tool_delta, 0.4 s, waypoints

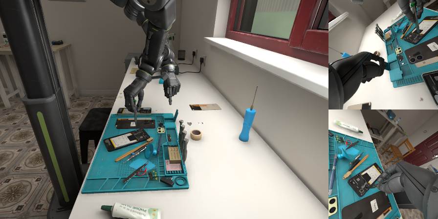R -103 323 633, -1 100 0, -72 0 -69, 3, tips 13 31 105, 20 46 105, 6 48 106, -8 34 52, -18 34 47. L 26 338 781, -6 100 -1, -38 -1 92, 0, tips 28 -65 79, 24 -89 104, 5 -33 54, -8 -32 49, -18 -31 46. Base. Camera 1180, 1 45 89, 100 -2 0

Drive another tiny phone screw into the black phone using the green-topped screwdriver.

R500500499500500500497t500504499i499499500m500497498r500500500l500500500 L500500500500500500500t500500500i500497498m500500500r500500500l500500500 B500500500
